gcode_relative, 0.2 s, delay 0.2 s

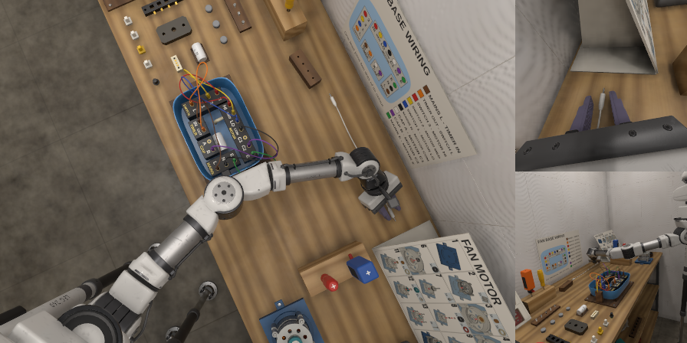R 830 -438 872, -14 -76 -64, -98 18 0, 30. Base. Camera 621 -109 1943, 8 5 -100, 58 -82 0

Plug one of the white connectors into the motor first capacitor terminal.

G91 G1 X0.1 Y-0.6 Z-1.9
